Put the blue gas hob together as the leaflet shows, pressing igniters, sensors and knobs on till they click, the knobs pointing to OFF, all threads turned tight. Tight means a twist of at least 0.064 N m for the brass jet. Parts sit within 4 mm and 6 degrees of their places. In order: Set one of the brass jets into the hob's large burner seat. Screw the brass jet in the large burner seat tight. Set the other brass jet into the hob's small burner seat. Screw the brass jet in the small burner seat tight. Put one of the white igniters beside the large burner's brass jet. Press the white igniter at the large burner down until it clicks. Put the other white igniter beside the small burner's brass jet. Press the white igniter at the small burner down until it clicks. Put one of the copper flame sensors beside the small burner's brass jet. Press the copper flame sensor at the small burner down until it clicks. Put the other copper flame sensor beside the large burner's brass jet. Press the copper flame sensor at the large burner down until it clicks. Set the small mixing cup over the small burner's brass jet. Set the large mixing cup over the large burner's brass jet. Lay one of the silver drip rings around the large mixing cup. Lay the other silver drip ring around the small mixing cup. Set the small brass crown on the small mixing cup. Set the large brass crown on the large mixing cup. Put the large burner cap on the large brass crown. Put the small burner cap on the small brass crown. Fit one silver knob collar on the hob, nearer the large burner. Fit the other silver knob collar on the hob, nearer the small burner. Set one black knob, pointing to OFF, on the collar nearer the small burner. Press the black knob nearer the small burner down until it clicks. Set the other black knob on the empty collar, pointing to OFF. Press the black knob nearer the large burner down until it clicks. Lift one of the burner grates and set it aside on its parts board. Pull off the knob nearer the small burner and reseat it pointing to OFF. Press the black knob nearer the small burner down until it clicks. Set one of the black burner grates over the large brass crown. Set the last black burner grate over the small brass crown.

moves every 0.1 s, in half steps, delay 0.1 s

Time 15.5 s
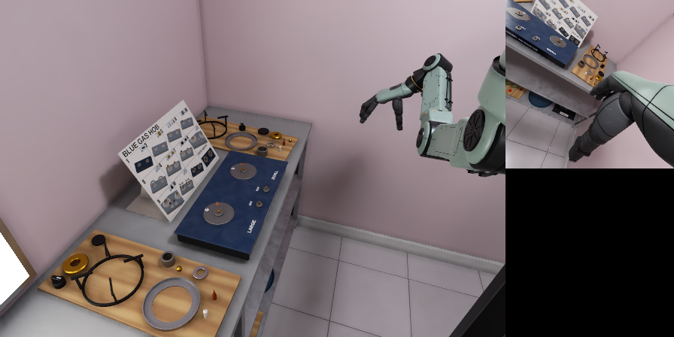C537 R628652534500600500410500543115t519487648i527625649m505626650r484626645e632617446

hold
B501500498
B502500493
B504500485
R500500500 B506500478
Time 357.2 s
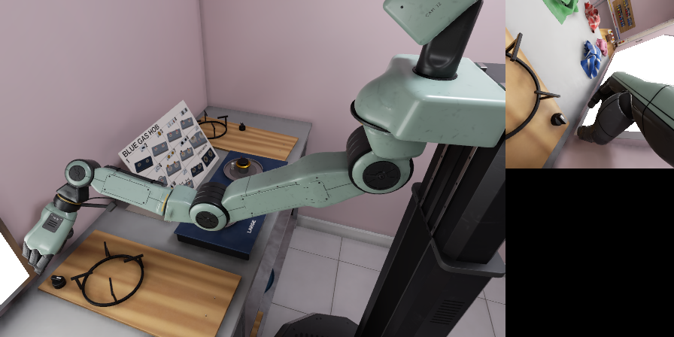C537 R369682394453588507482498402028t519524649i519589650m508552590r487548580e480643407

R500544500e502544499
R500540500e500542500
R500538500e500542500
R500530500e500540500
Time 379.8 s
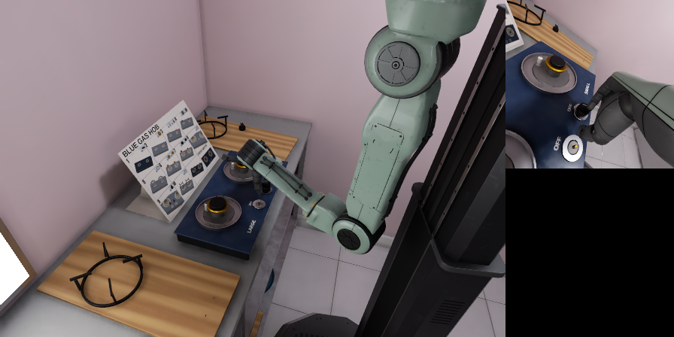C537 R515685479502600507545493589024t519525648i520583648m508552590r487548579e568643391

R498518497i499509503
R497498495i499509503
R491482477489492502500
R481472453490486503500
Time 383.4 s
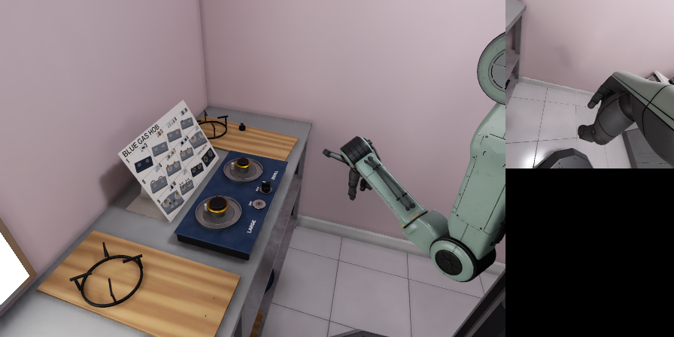C537 R602682467501600500575499566026t519525648i520587650m508552590r487548579e624643369

B476502452
B479502459
B482501465
B485501472
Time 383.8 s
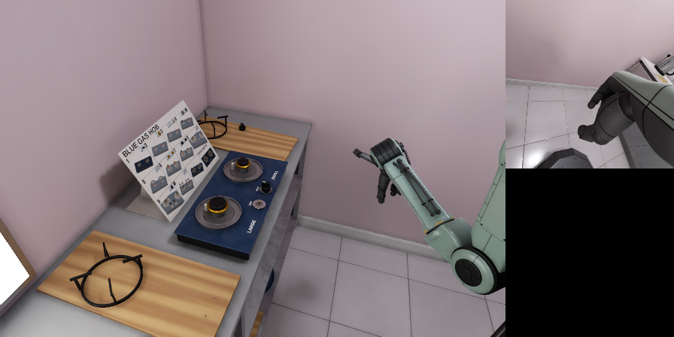C537 R622682462501600500583499556026t519525648i520587650m508552590r487548579e629643363

B489501477
R498500500 B492501484
B496501492
R498500502 B500501496
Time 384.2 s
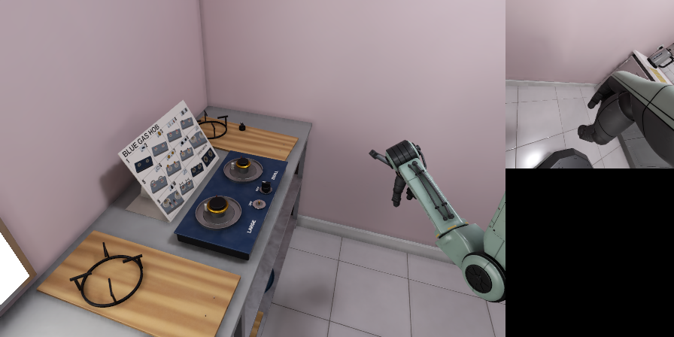C537 R632682458501600500587499549026t519525648i520587650m508552590r487548579e632643359

B505501492
B511501482
B517500472
B521500463
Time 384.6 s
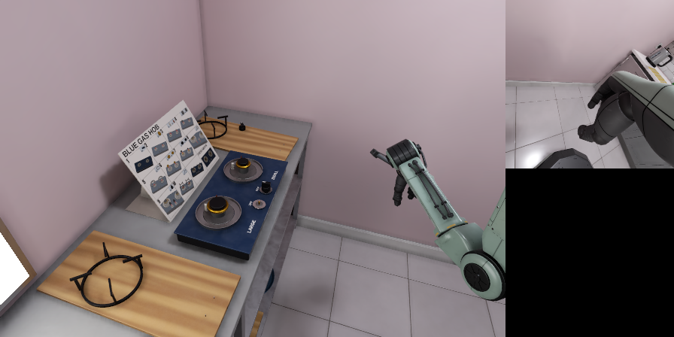C537 R633682460501600500588499548026t519525648i520587650m508552590r487548579e631643361

B526500457
B530499450
B534499443
R502502502 B537498438
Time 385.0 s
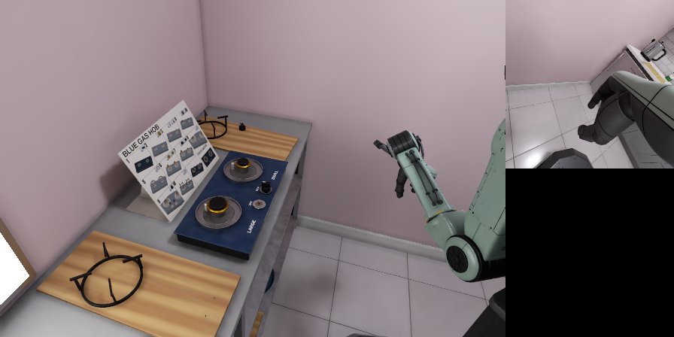C537 R641682472502600500594499535026t519525648i520587650m508552590r487548579e626643376

B539498434
B541497432
B542497430
B543497431
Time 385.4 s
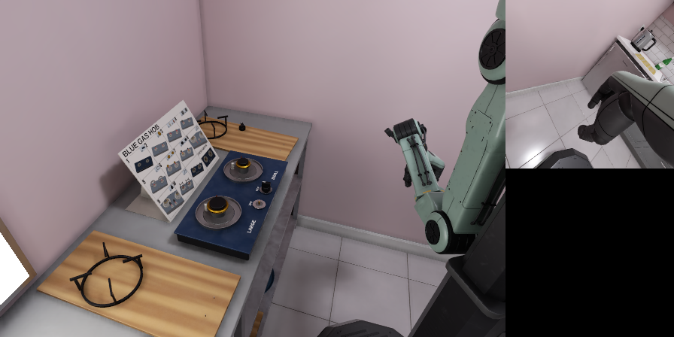C537 R656682485501600500599499517026t519525648i520587650m508552590r487548579e622643394

B543497432
B542496433
B540497437
B537497444
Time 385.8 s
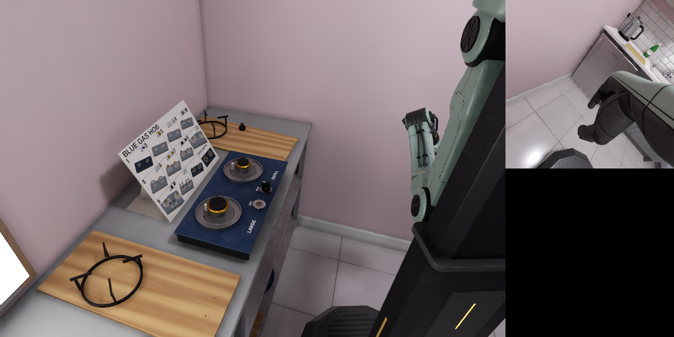C537 R674682496501600499600499496026t519525648i520587650m508552590r487548579e622643414

B534497448
B531497454
B527498462
B522498470
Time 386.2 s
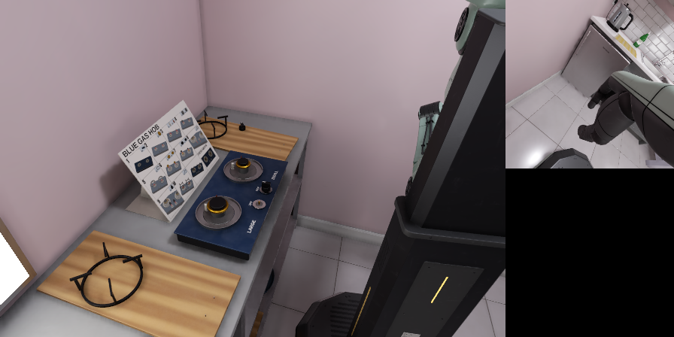C537 R689682502501600499598499480026t519525648i520587650m508552590r487548579e625643428

B516498477
R498498497 B511499484
R496498498 B506499492
B503499499
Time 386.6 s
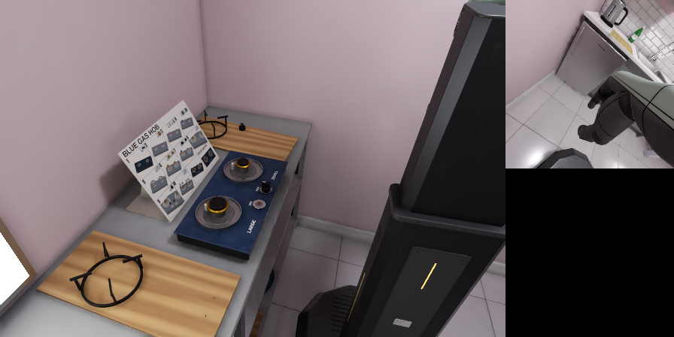C537 R696682504501600499597499474026t519525648i520587650m508552590r487548579e626643433

B504499507
B509499516
B514499525
R501502504499498498500 B518499534
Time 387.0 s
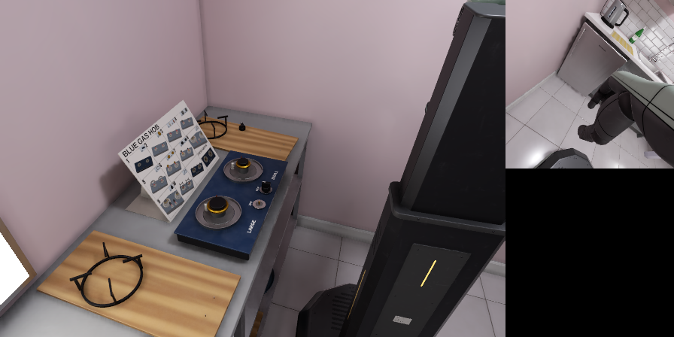C537 R695682507501600499597499476026t519525648i520587650m508552590r487548579e627643435

B523500542
R498500501500500500500 B527500550
B530501557
R499500503 B532501563
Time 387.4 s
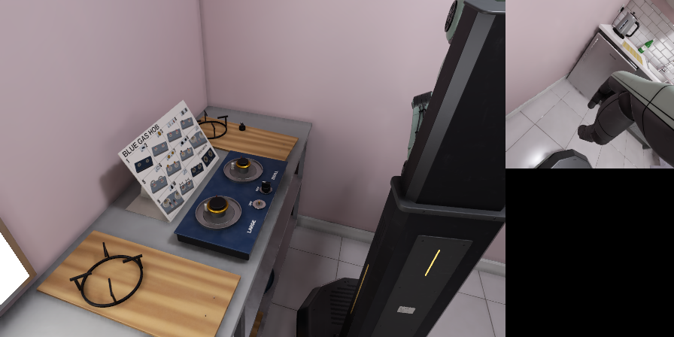C537 R686682526502600499599498489026t519525648i520587650m508552590r487548579e627643448

B535502566
B537502570
R498500501 B538502571
B538503571
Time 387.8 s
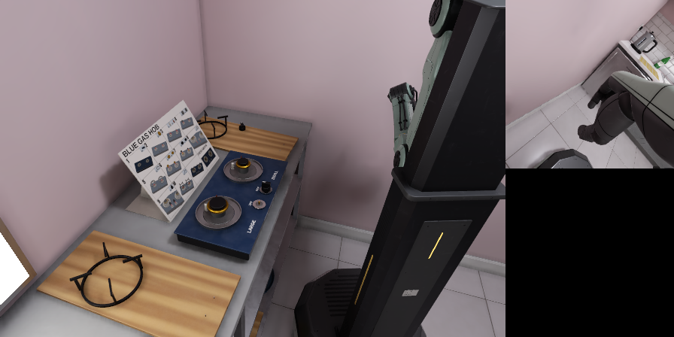C537 R668682551502600500600498508026t519525648i520587650m508552590r487548579e626643463

B538503572
B537503568
B536503565
B535503561
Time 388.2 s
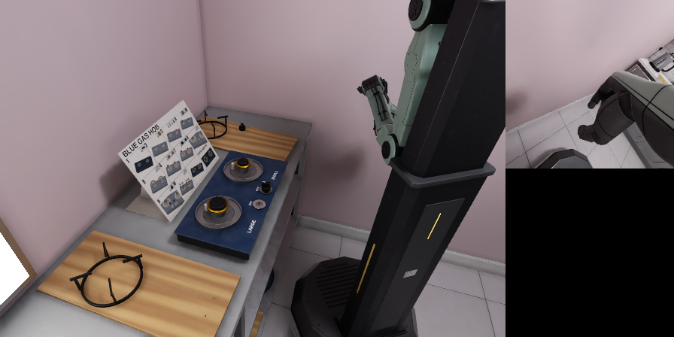C537 R647682571502600500597498526026t519525648i520587650m508552590r487548579e622643475

B532503556
B528502549
B525502542
B521502535
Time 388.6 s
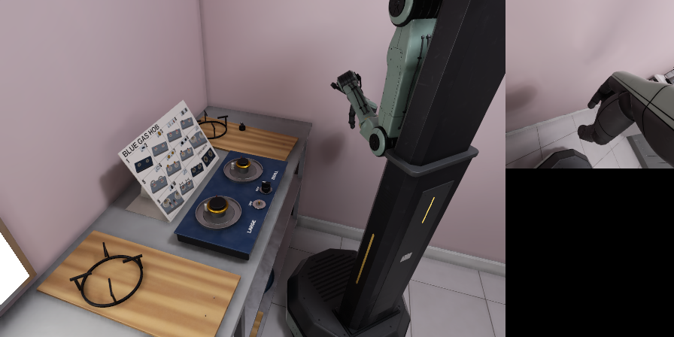C537 R621682588502600500590498544026t519525648i520587650m508552590r487548579e615643490

B517502527
B512501518
R502500498 B507501510
R504498499
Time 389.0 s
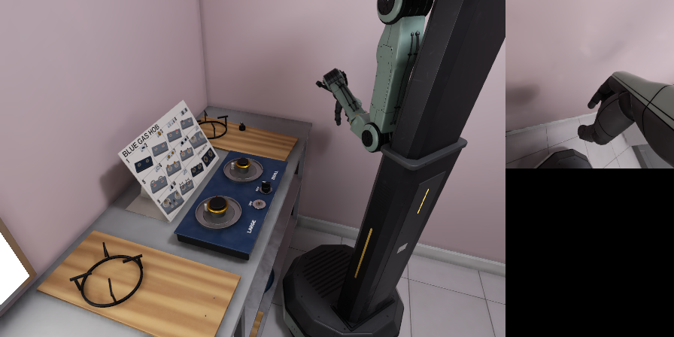C537 R610682593502600500586498551026t519525648i520587650m508552590r487548579e612643494

hold
hold
hold
hold
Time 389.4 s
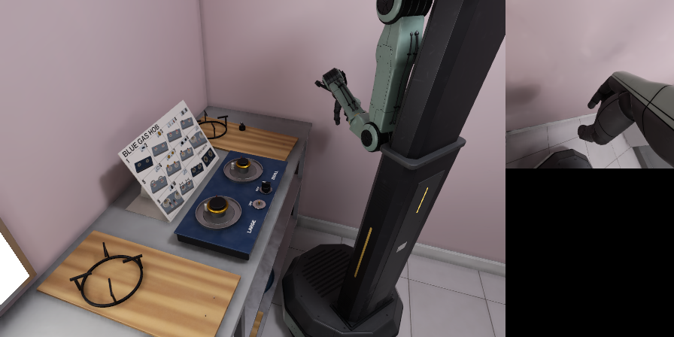C537 R610682593502600501586498551026t519525648i520587650m508552590r487548579e612643494

E502500
E517502
E543504
E575508
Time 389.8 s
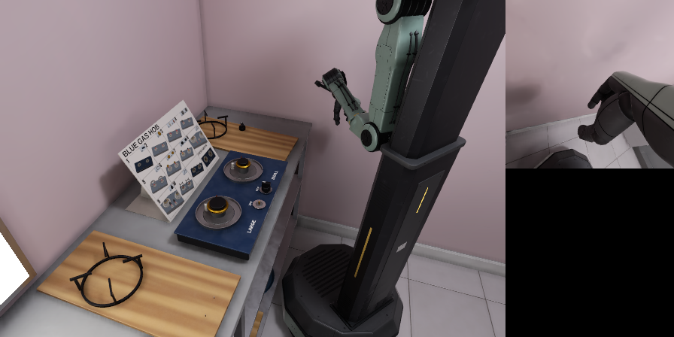C537 R610682594502600501586498551026t519525648i520587650m508552590r487548579e612643494

E605511
E629514
E644516
E649516
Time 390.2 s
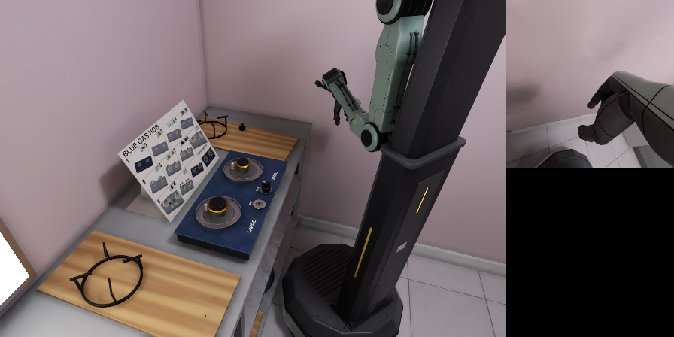C537 R610682594502600501586498551026t519525648i520587650m508552590r487548579e612643494

E643516
E626514
E601511
E569507
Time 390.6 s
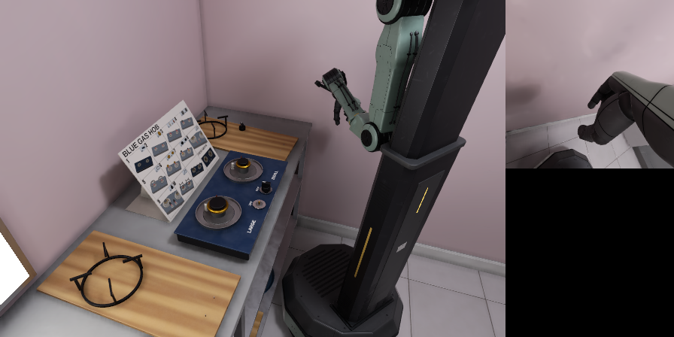C537 R610682594502600501586498551026t519525648i520587650m508552590r487548579e612643494

hold
hold
hold
hold
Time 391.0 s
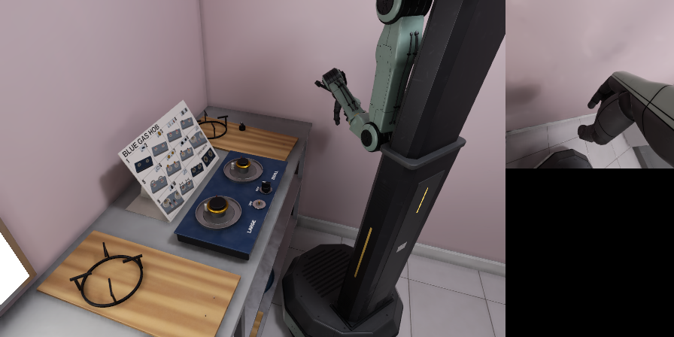C537 R610682594502600501586498551026t519525648i520587650m508552590r487548579e612643494

hold
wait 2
R476502505500492500500t500499500i500502500
R449506510500480500500
R427510517498472502500
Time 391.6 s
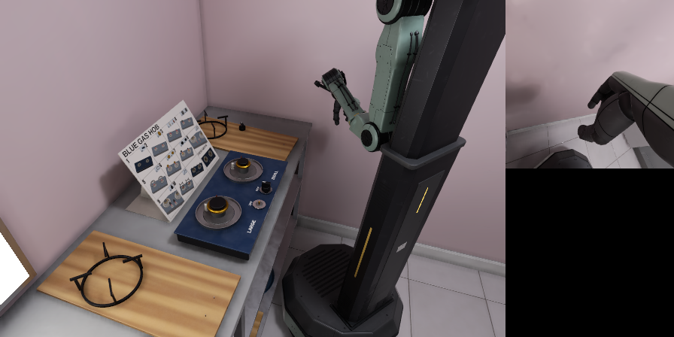C537 R608682594502600501585498553026t519525648i520587650m508552590r487548579e612643494

R412512518498466502500
R406512521498464502500
R402510522498464502500
R400512522500466502500
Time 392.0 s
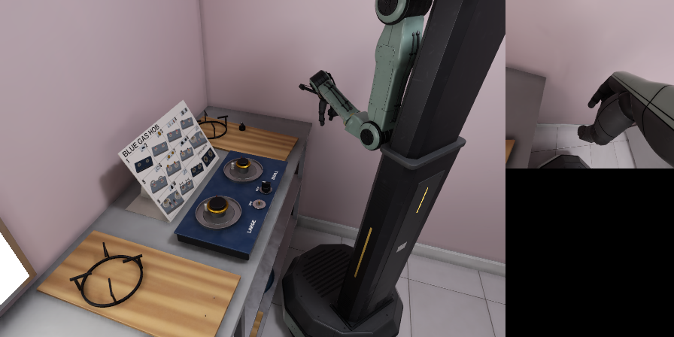C537 R587685598502600500567499574028t519524648i520589650m508552590r487548579e611643501

R398512522500466502500
R396512522500466504500
R394512522500468504500
R394512522500468502500
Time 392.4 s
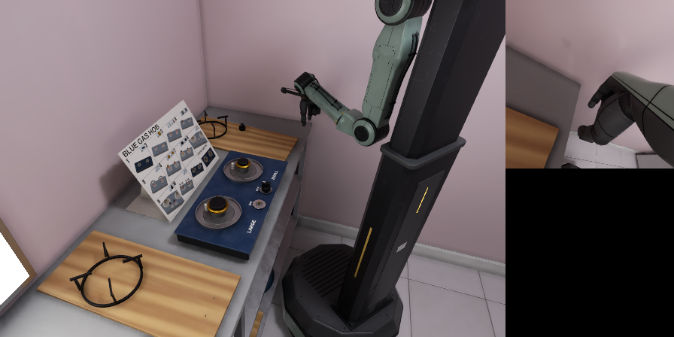C537 R563688603501600500545499589028t519524648i520589650m508552590r487548579e605643509

R396512522500470502500
R394512524500472502500
R394512524500474502500
R394512522498474502500
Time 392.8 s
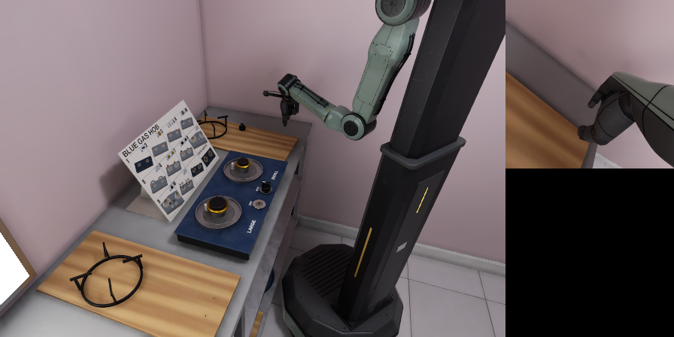C537 R540690608501600500524500597028t519524648i520589650m508552590r487548579e595642519

R394512522500474502500
R396512524502478502500
R396512522502480504500
R396512522502480504500
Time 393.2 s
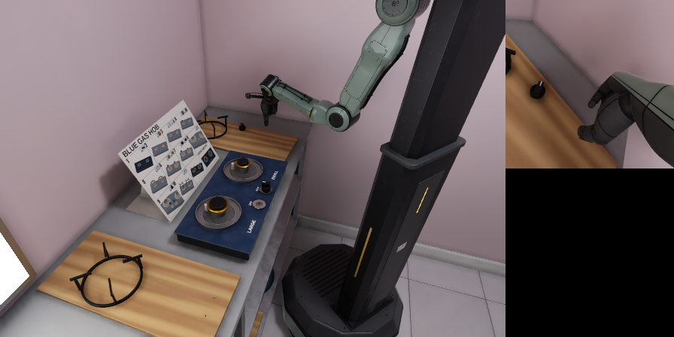C537 R519693613502600500508500600028t519524648i520589650m508552590r487548579e585639526

R402510522502480502500
R423508517502484502500
R449506512500490502500
R477502507500496502500
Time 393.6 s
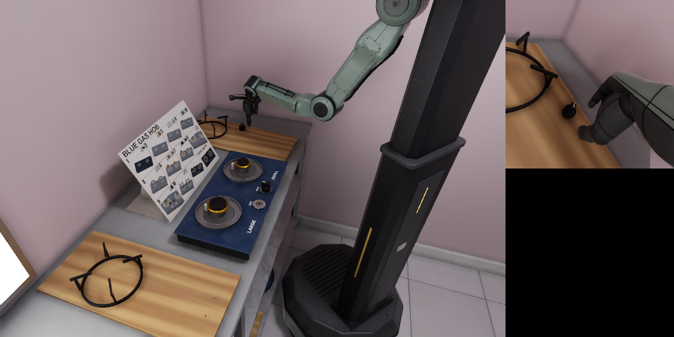C537 R497696617501600501493499600028t519524648i520589650m508552590r487548579e571632535

hold
hold
hold
hold
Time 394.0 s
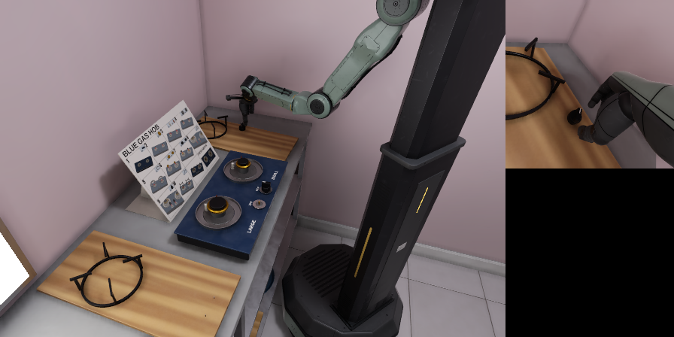C537 R495696618500600502492498600028t519524648i520589650m508552590r487548579e570632535

R495514505
R489526505500504502500
R488532503
R490532501
